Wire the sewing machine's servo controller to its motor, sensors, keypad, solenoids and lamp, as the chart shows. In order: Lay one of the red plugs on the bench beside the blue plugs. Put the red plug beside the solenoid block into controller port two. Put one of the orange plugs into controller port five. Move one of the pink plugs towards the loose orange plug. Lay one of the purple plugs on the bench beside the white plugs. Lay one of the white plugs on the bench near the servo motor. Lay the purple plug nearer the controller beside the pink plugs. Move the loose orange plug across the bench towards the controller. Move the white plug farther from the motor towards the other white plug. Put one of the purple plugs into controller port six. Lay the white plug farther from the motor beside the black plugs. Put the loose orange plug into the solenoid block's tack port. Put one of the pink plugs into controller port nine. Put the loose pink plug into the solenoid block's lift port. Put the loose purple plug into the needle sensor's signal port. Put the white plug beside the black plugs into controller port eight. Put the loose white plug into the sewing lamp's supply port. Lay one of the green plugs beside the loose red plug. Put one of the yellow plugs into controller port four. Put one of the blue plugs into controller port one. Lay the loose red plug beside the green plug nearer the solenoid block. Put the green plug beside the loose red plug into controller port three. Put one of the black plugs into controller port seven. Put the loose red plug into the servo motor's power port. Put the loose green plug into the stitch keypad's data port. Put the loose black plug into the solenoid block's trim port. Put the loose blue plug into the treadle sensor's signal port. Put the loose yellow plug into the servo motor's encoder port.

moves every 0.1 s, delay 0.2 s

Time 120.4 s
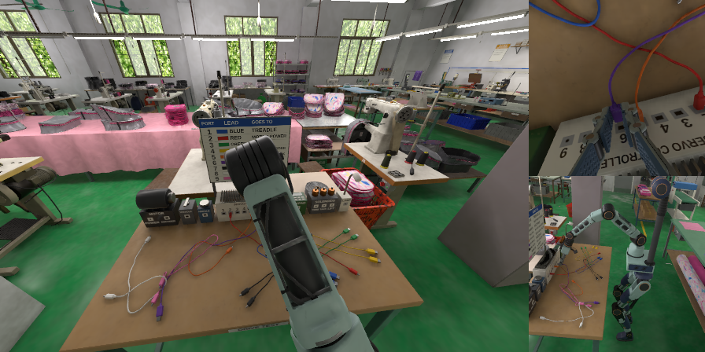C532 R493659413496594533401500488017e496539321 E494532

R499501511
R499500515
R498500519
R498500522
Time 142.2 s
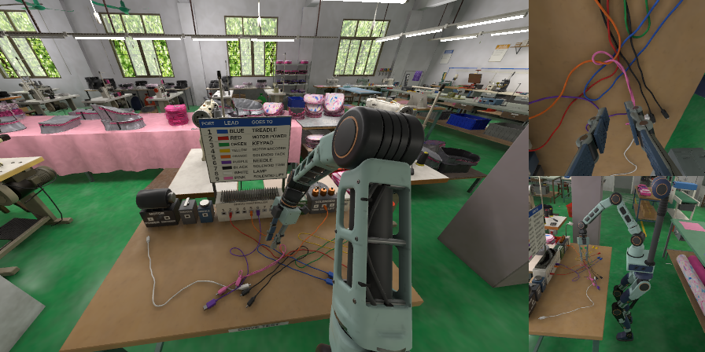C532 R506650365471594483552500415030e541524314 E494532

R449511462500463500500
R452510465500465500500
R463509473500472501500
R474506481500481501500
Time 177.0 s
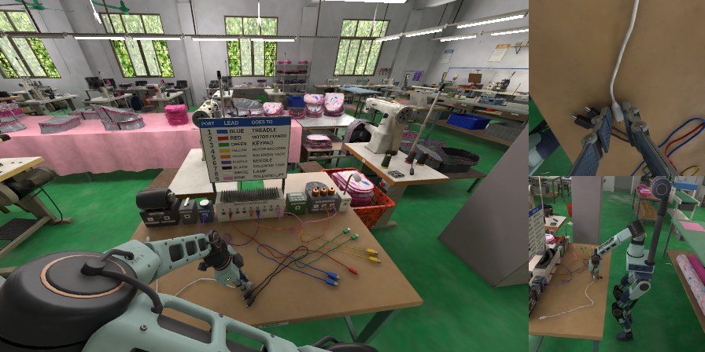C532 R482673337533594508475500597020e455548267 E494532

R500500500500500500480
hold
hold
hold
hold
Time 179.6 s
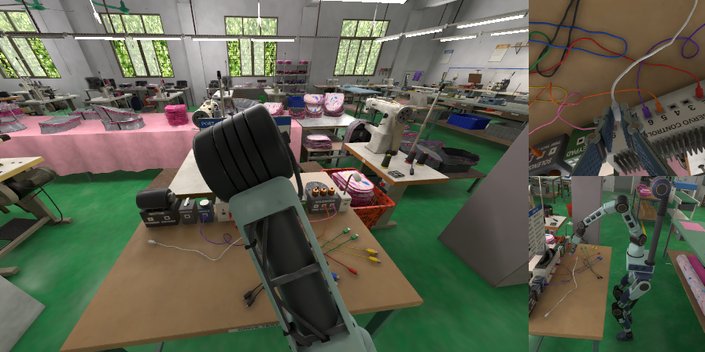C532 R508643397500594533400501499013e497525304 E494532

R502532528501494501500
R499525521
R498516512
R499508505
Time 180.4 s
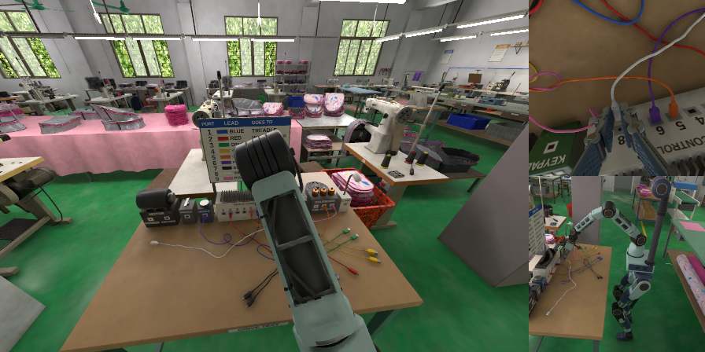C532 R509658411496594534401500489013e501537321 E494532

R505503516497499499500
R503504517498499500500
R501504513
R499504509
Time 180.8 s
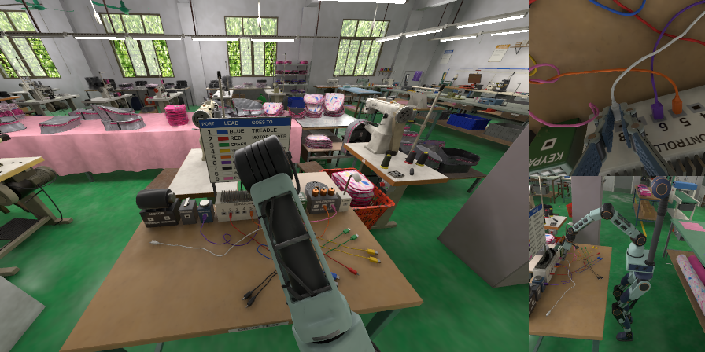C532 R511659415497595531401500488013e500540323 E494532

R499504508
R499503507
R499501505
hold
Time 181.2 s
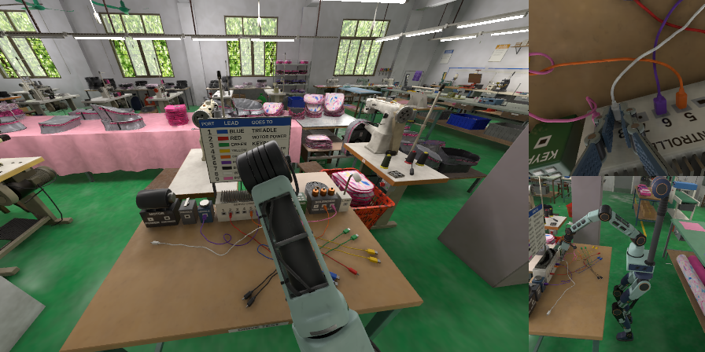C532 R510660419496595531401500488013e501544327 E494532

hold
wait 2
R499501506
R499500510
R498500512
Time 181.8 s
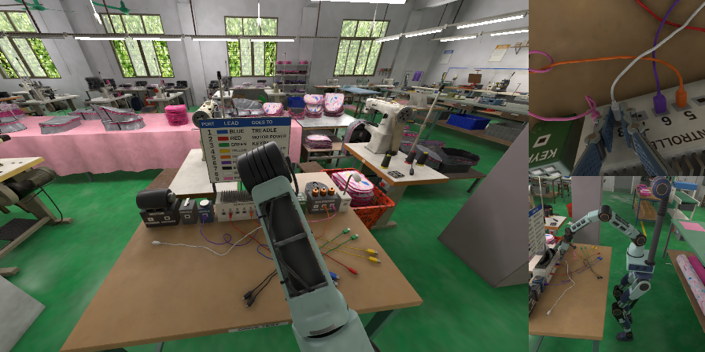C532 R510660420496595531401500488013e501545328 E494532

R498501513
R498501511
hold
hold
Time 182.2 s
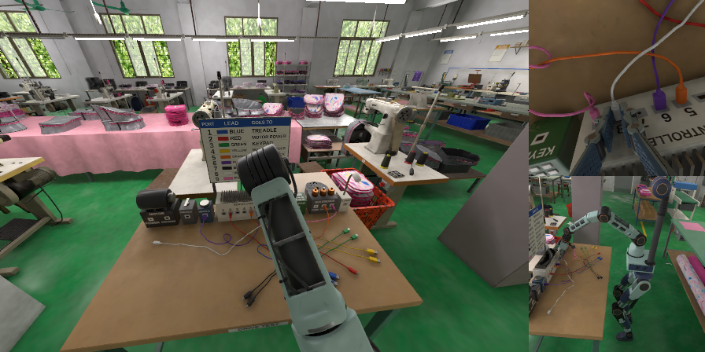C532 R510660422497596529401500488013e500546329 E494532

R499500503
R500500498
R500499497
hold
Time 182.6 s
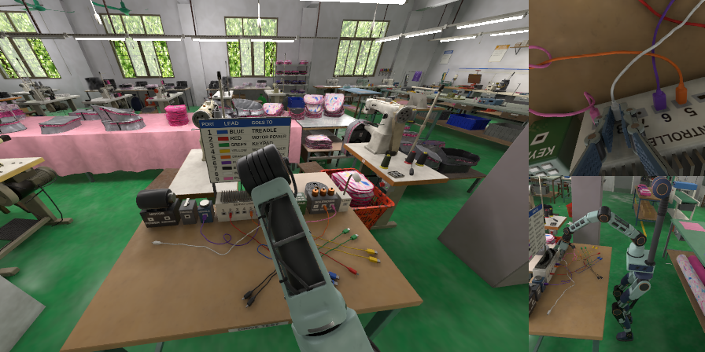C532 R510660422497595530401500488013e500546328 E494532

hold
R500499498499500500510
R500499497500500500508
R500499498500500500500
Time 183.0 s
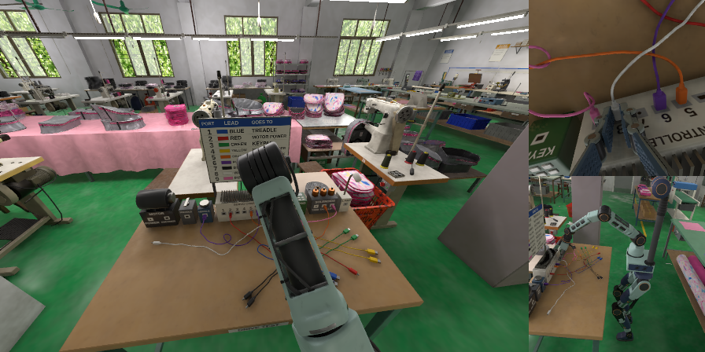C532 R510660421496595531401500488013e501545327 E494532

hold
R500498499
R501487493
R499473486500499500508
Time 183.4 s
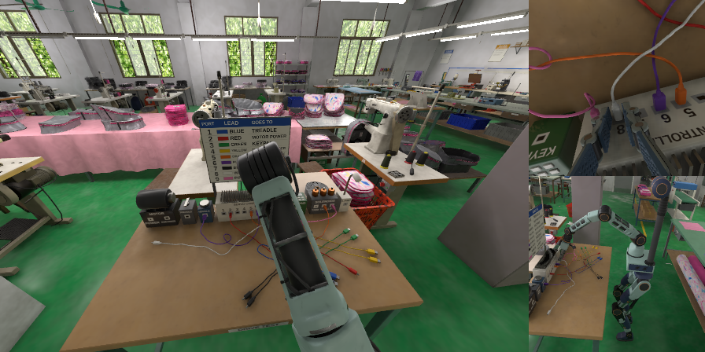C532 R510660421496595531401500488021e501545327 E494532

R488466481500495500500e496475475
R474470478500490500500e493477474
R455483481500484500500
R441495484500480500500
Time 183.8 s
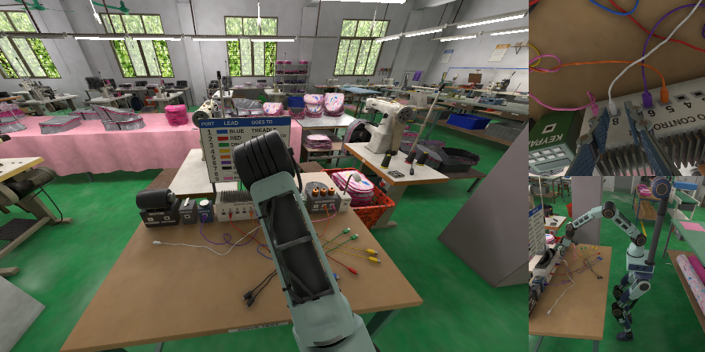C532 R507648414494595532401500483029e500537321 E494532

R434502485500478500500
R433502485500477500500
R434501485500477500500
R432502485500477501500e485507498
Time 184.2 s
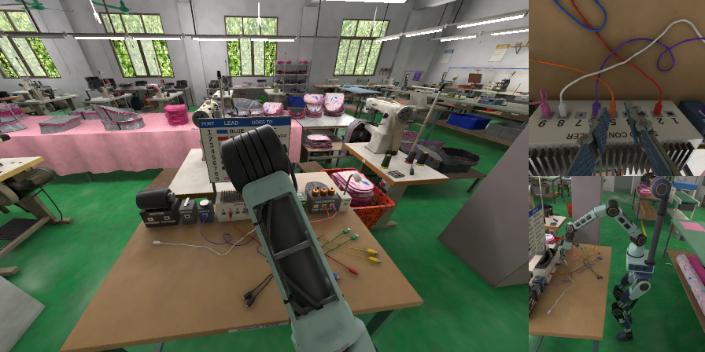C532 R482646407485595529411500454029e497532313 E494532

R433502485500477501500
R433502485500477501500
R434503485500477501500
R433504485500477501500
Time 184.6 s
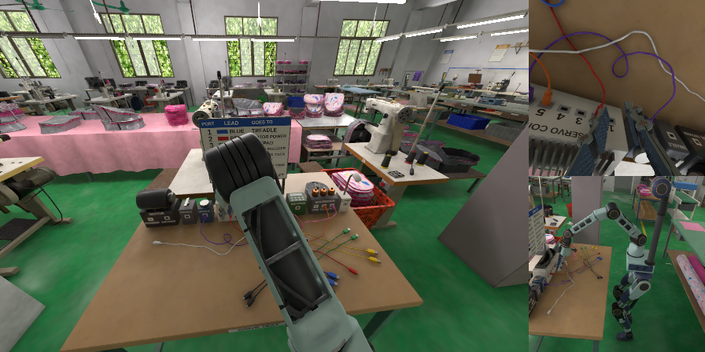C532 R453647400476595522432500427029e491535312 E494532

R433507484501477501500
R435510484501477502500e479528507
R436512485500477502500
R438513486500478501500
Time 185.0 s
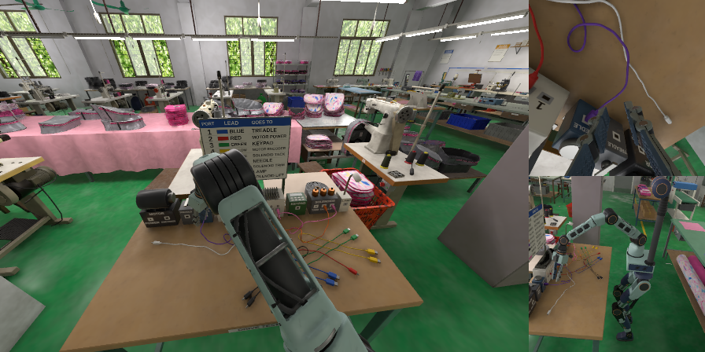C532 R424649393470594513461500408029e483543315 E494532

R451511489500483501500
R467508492500489502500
R483503496501494502500
R495501499
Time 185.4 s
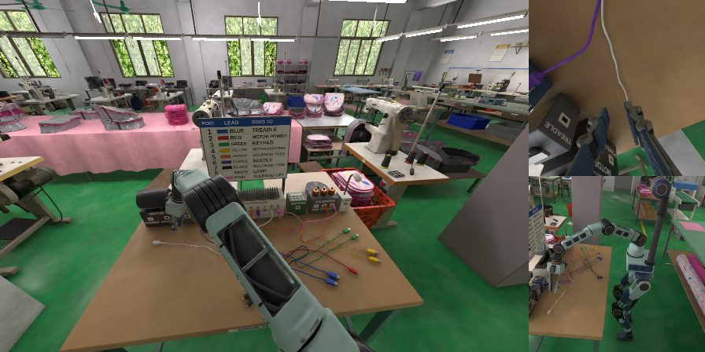C532 R400654388467594503489500401029e474559319 E494532

hold
hold
hold
hold
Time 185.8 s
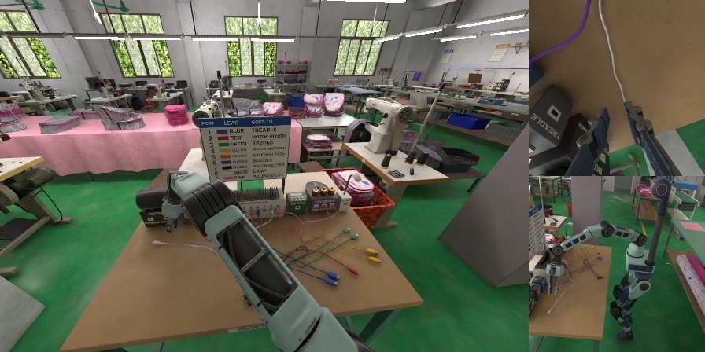C532 R398654387466594503492500400029e473562319 E494532

B500501500
B500507500
B500515500
B500522500
B499528499
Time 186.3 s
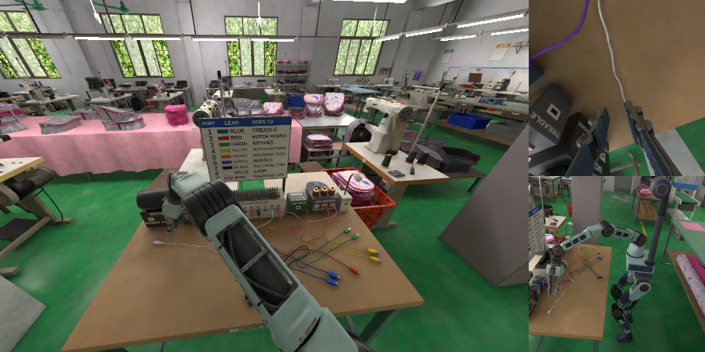C532 R398654387466594503492500400029e473562319 E494532

B499531499
B500532500
B500531500
B500528500
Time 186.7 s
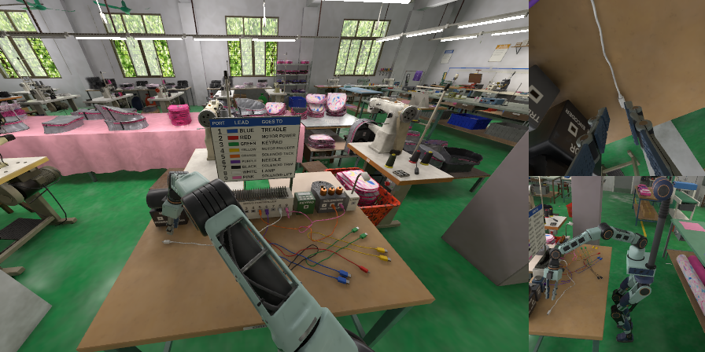C532 R398654387466594503492500400029e473562319 E494532

B500522499
B500515500
B500508500
hold
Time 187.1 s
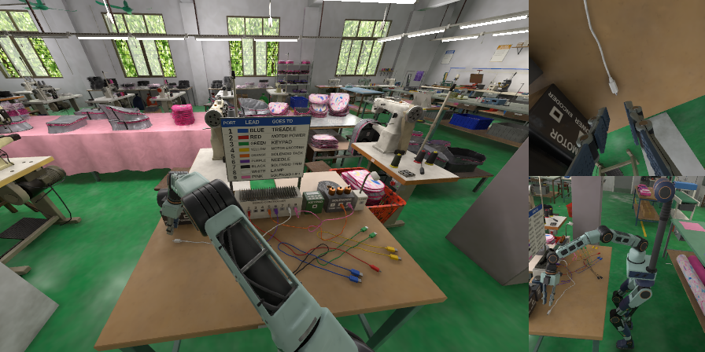C532 R398654387466594503492500400029e473562319 E494532

hold
hold
hold
R500502500
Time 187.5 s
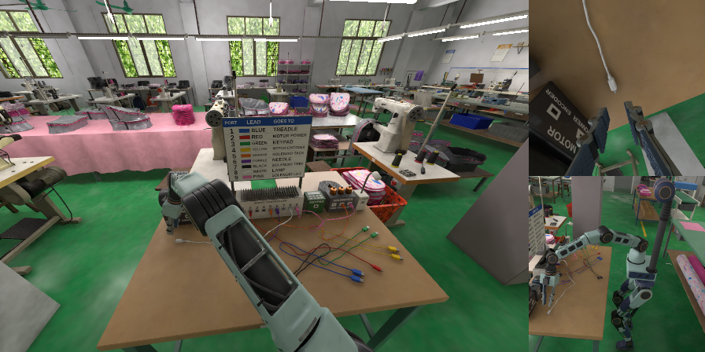C532 R398654387466594503492500400029e473562319 E494532

R503511500500499500500
R506522500500498500500
R507530500500497500500
R506532500500497500500
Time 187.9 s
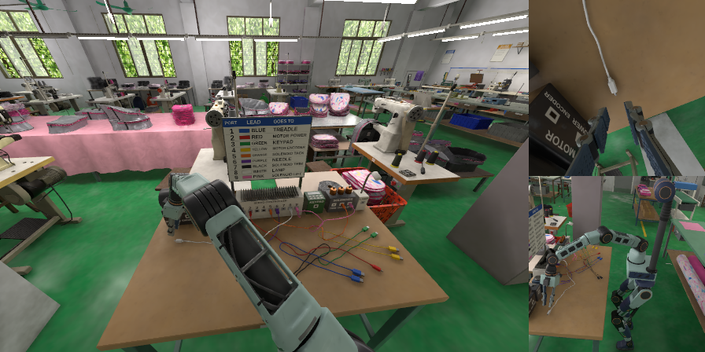C532 R399657387466594503493500400029e473562320 E494532

R504528500500498500500
R502520500
R501515500
R501514500
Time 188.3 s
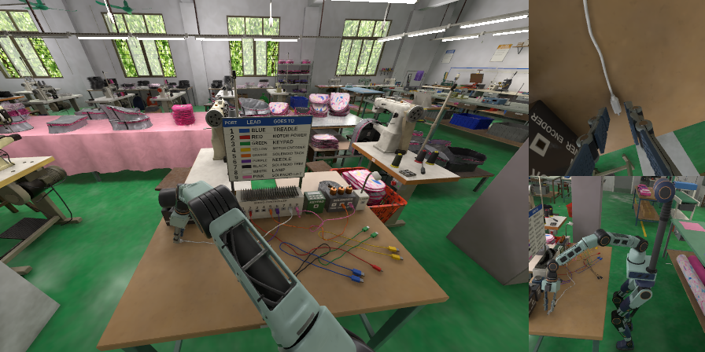C532 R401670387466594501497500400029e473569323 E494532

R500509500
hold
hold
R500502501
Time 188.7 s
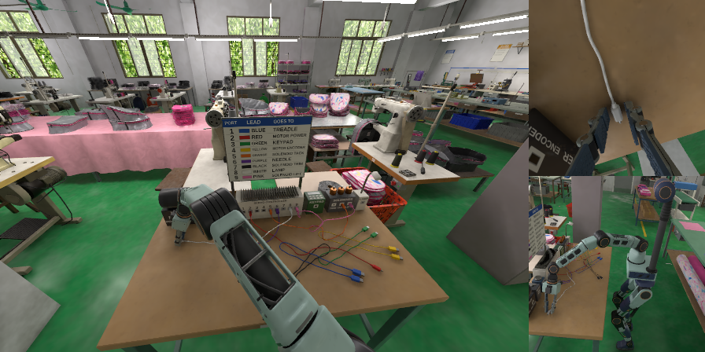C532 R401674387466594501497500400029e473571324 E494532

R500501501500500500490
R500500501500500500490
R500500500500500500490
R500500500500500500481
hold
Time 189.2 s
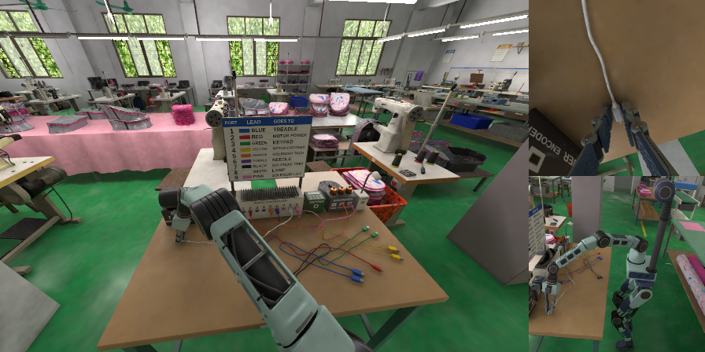C532 R401674387466594501497500400019e473571324 E494532

hold
hold
hold
hold
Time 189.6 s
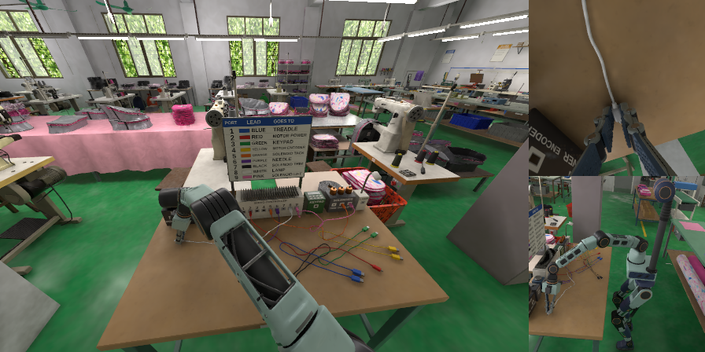C532 R401674387466594501497500400013e473571324 E494532

hold
R502486500500501500500
R507471500500503500500
R520462501500508500500
R533463501499512499500
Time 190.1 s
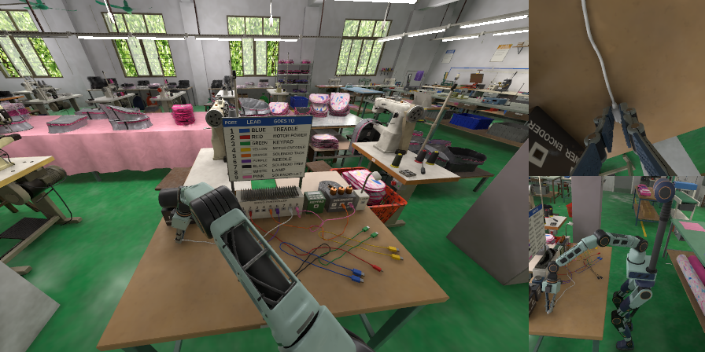C532 R402670387465594502496500400013e474569323 E494532

R539462502499515499500e516454483
R540463502499515499500e515459481
R542467503500514499500e517463482
R545472504500513499500e520468485
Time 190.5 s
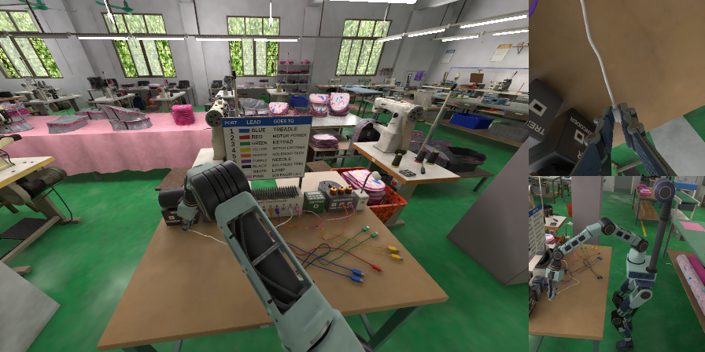C532 R415653388466594508477500403013e480550318 E494532

R550479506499511499500e522474490
R552485507499508500500e522479494
R553490508499506500500e523483497
R553492508499506499500e523486499
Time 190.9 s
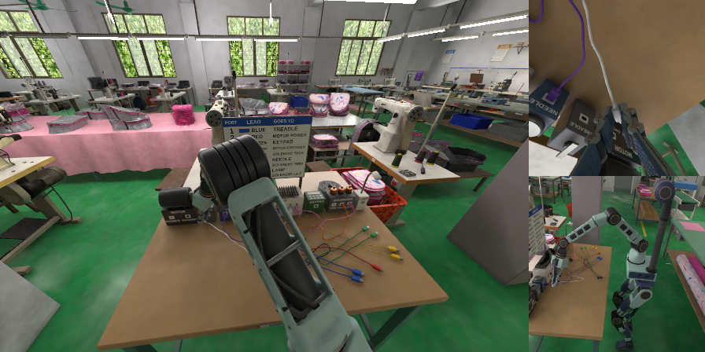C532 R436642390468594514460500408013e489535311 E494532

R553493509500506499500e522487499
R553494509500506499500
R553494509500506499500
R554493509500506500500
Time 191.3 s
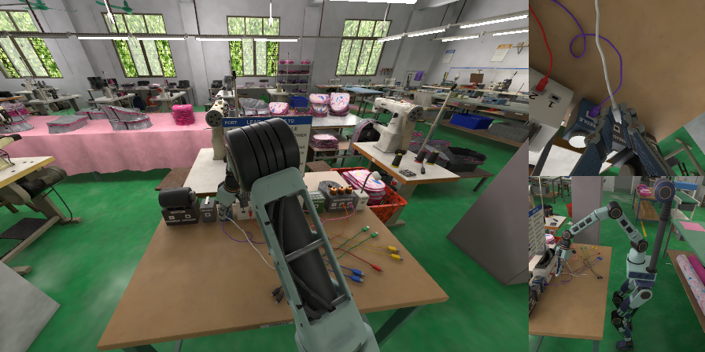C532 R459639394470594517452500412013e499528310 E494532

R554493508499505500500
R554493508499505500500
R554493508500506499500
R554492508500506499500e516496500
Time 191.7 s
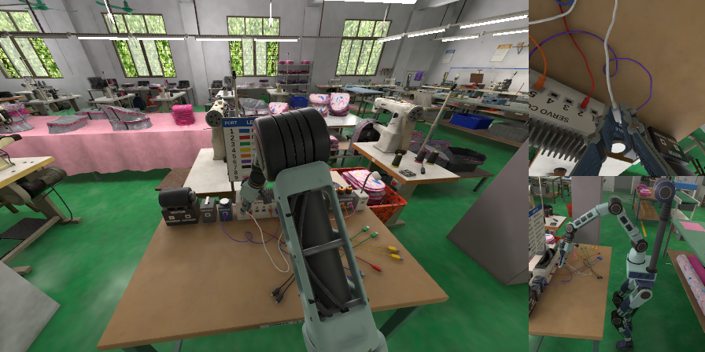C532 R482636397471594519445500417013e509524310 E494532

R553493508500506500500e515498502
R553494509500506500500
R555495508500506499500
R555496508500505499500
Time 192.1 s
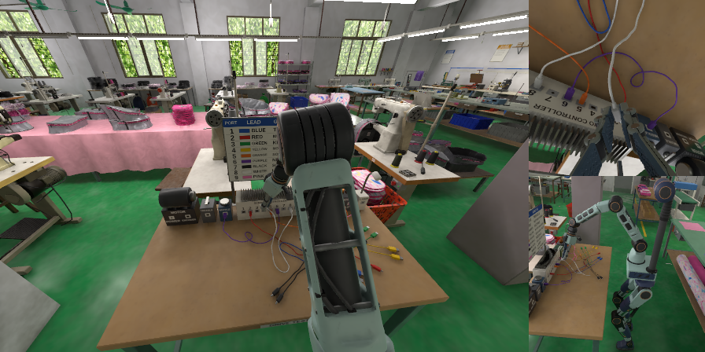C532 R505633401473594522437500422013e517523311 E494532

R554500508500506500500
R554503507500506500500
R553506506500506499500
R553506506500506499500e516510512
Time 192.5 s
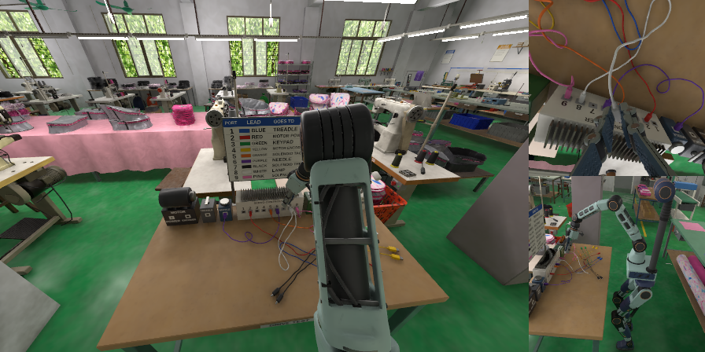C532 R529632404475594523431500428013e526523313 E494532

R554507506500506500500e517511513
R553507507501506500500
R554507507501506499500
R554508506500506499500
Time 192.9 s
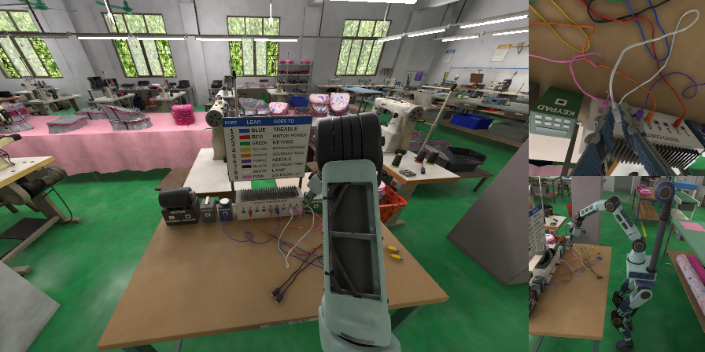C532 R552635407477594525425500434013e534527319 E494532

R555507506500506500500
R554507506501506500500
R554507506501506500500
R552507506501506500500e524523512
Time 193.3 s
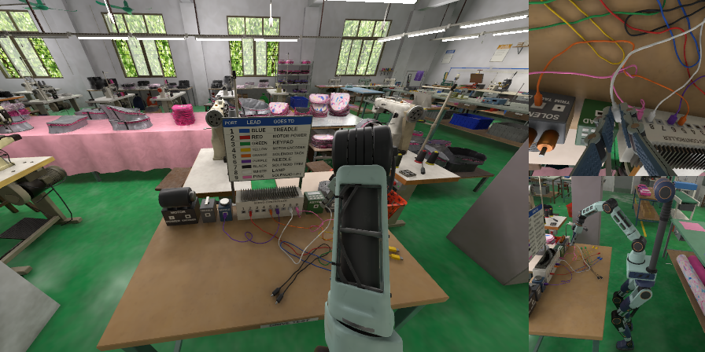C532 R576638410480594527419500441013e544534324 E494532

R553508507501506499500
R554508507501506499500
R554508505502508497500
R555509503504510493500
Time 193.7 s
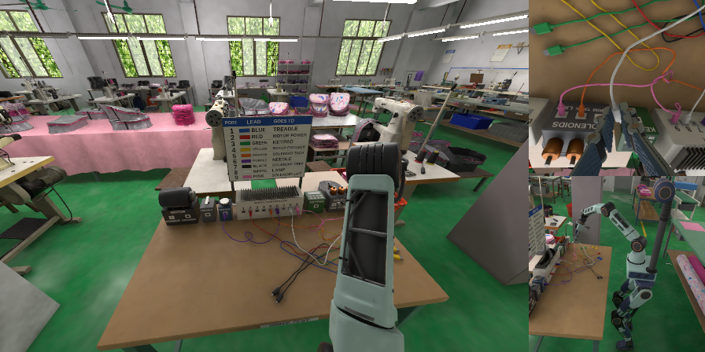C532 R599641412482594529415500448013e556544329 E494532

R555511500507515485500
R556513496509519477500
R552516498509521472500
R545518504507521471500
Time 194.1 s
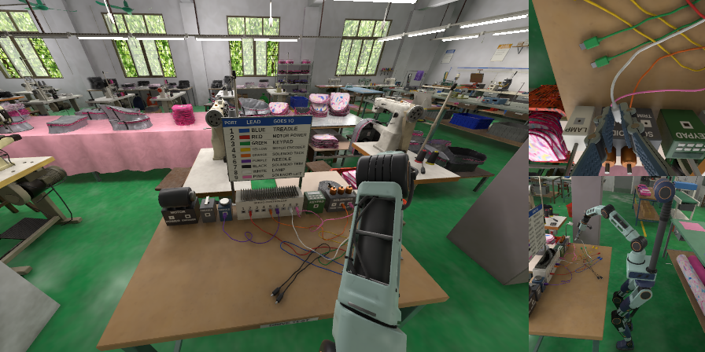C532 R622645413501593537408516465013e563550331 E494532

R525521518504513480500e471528526
R506522530502505491500
R498522527501502497500
R497519519
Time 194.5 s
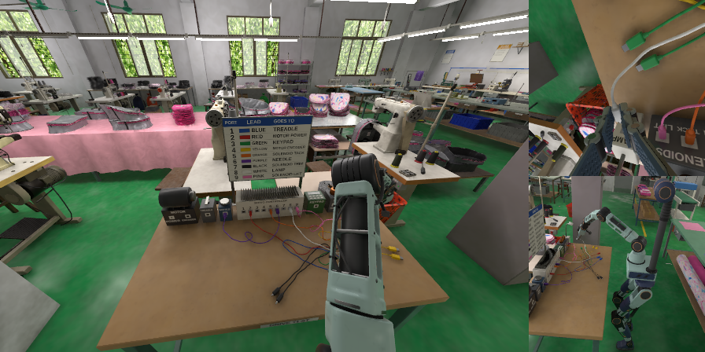C532 R638654418539583541412547488013e553554337 E494532

R498510510
R498503504
hold
hold
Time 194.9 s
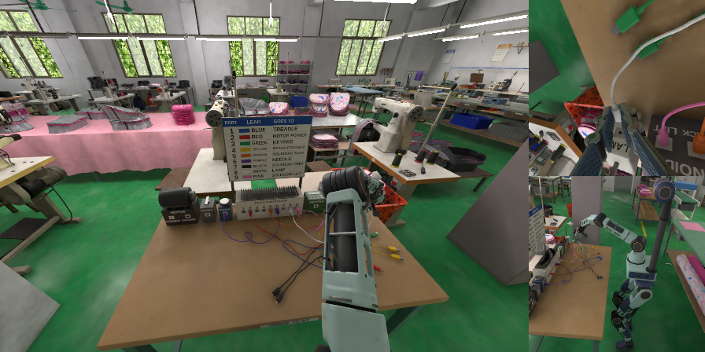C532 R637660425541582541413548490013e552565342 E494532

R500500500
R501500501
R503499510
R505498519
R504500519
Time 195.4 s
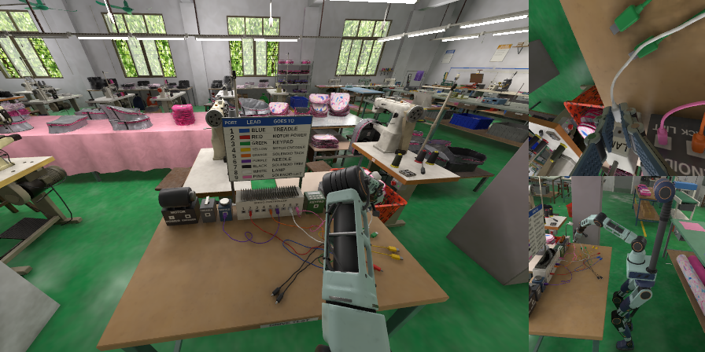C532 R637660426540582541413548490013e552567343 E494532

R503503514
R501503510
R500502508
R499500510
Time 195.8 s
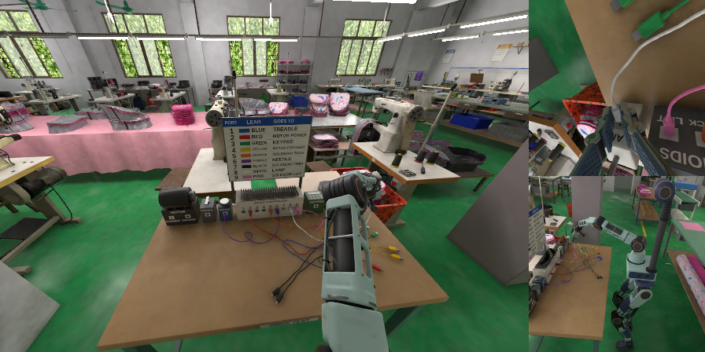C532 R639660433540582540413548490013e554574344 E494532

R498501513
R498501514
R497502515501499500500
hold
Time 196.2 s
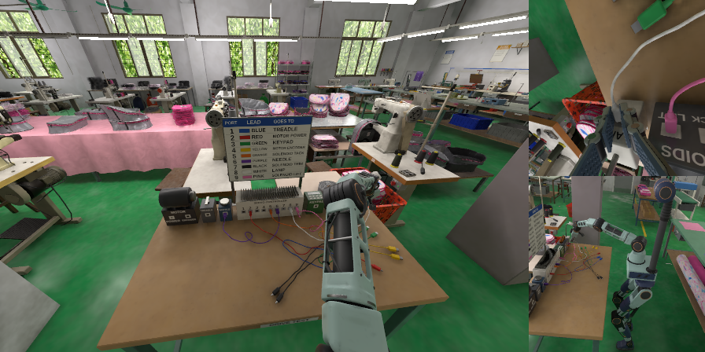C532 R639661436541582539413548490013e556578345 E494532

hold
hold
R498501512
R498501513
R498501514
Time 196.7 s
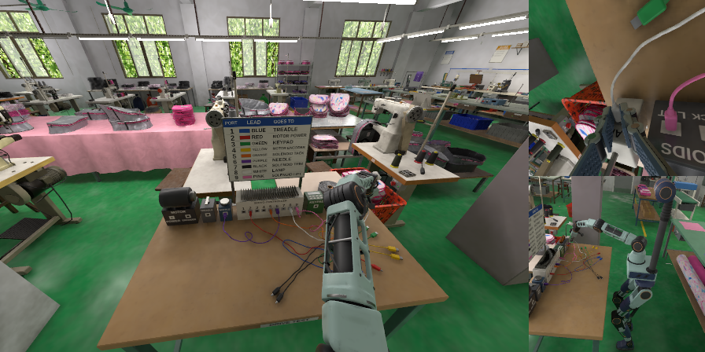C532 R639661437541583539413548489013e556580346 E494532

hold
hold
R499500505
R500500499
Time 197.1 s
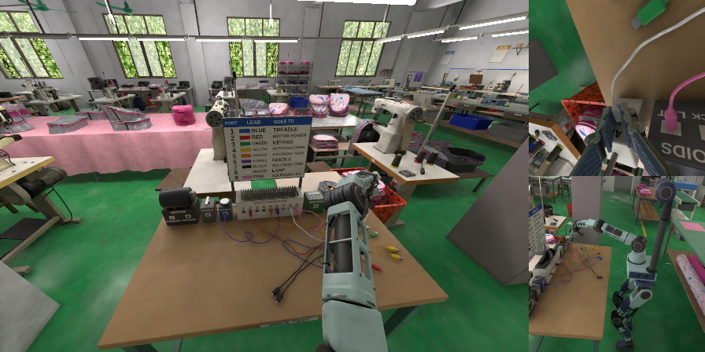C532 R639661437541583538413547489013e557581346 E494532

R500500497
hold
hold
R499499498500500500510
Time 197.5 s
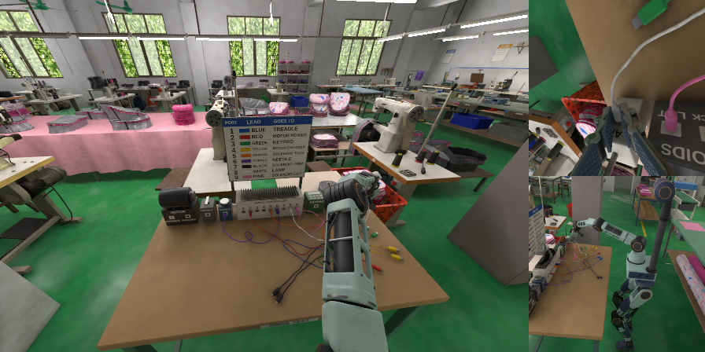C532 R639661436541582540413548490013e555577344 E494532

R499499498500500500508
hold
hold
R499499499
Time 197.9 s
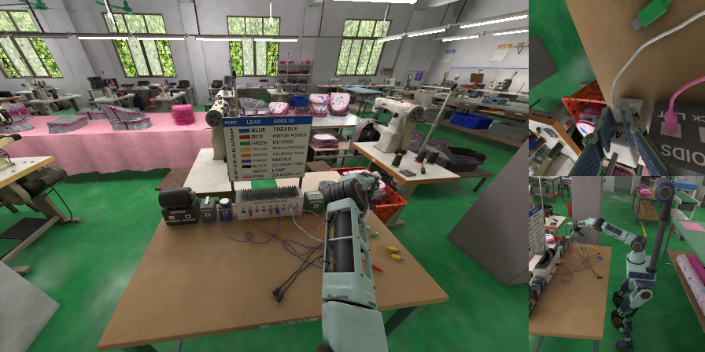C532 R639661436541582541413548490021e555576345 E494532

R496490493
R491480486500501501513
R488474477500505502500e478466495
R488475471499511504500e474471496
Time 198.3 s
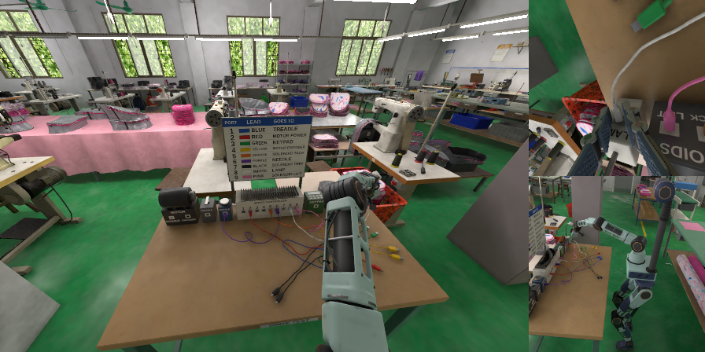C532 R637658433540582541413548490021e552570343 E494532

R492486469499521509500e478487499
R498499468500530513500
R501508468502535514500
R501508469503536514500
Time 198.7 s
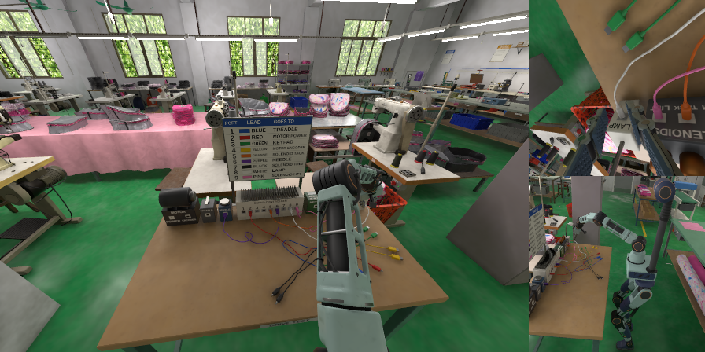C532 R633650423541585534409542505034e545562343 E494532

R501508468505536513500
R502509469507535512500
R501509470509535511500e497500500
R501508472509533509500
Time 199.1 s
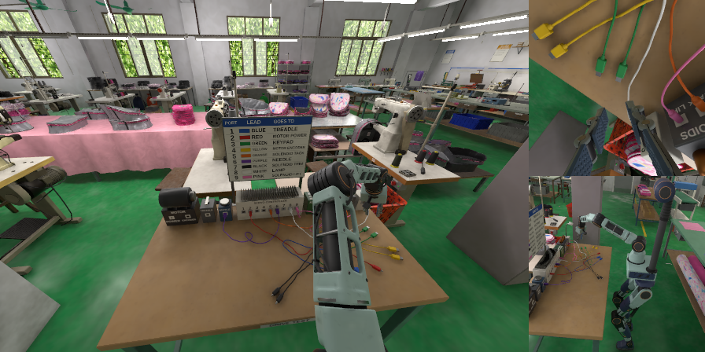C532 R634653409536591518418522553034e543564343 E494532

R501507478507525507500
R502504484505517504500
R501503492503509502500
hold
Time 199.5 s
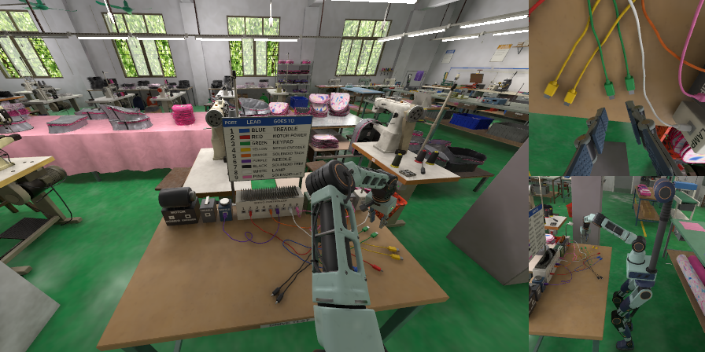C532 R634656398531594515450503586034e542563343 E494532

R500500500
hold
hold
hold
R499515499500498500500
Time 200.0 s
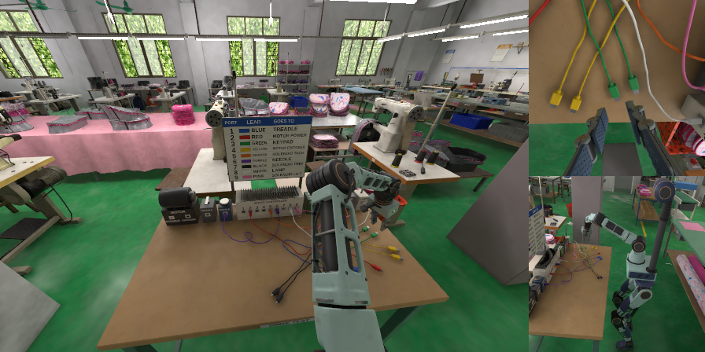C532 R634657396531594515457500590034e542562343 E494532

R499530498500496500500
R500534498500497500500
R500528499500498500500
R499523499e501513504
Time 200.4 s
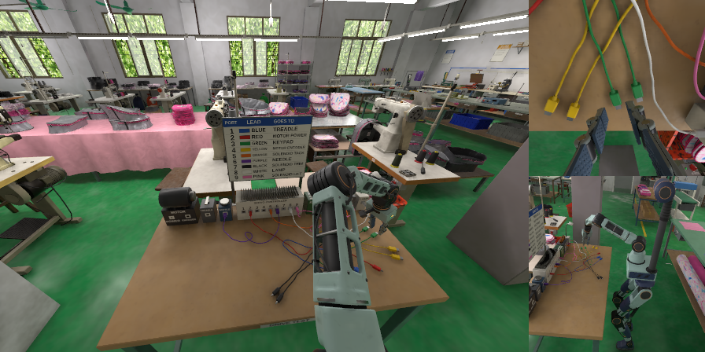C532 R634665395530594516453500589034e543564343 E494532

R500519499
R499511500
R500504500
R500504500500500500497
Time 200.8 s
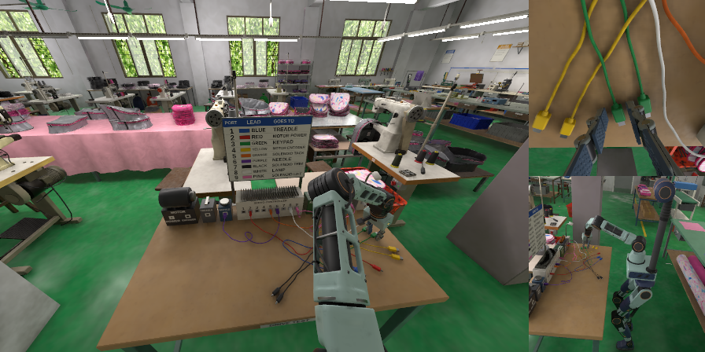C532 R634674395530594516452500588034e544570345 E494532

hold
hold
hold
R500502501
